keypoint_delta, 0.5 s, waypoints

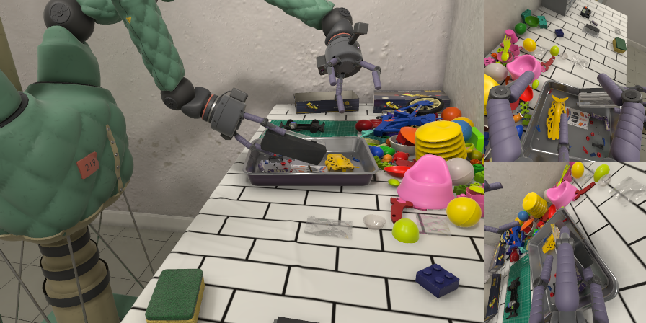R 57 283 788, 88 44 -17, -26 16 -95, 56. L 227 205 811, -5 57 -82, -76 -55 -34, 102. Camera 399, -3 39 92, 100 7 0

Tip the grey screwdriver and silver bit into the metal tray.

R500511470502470467515504578 L500500500
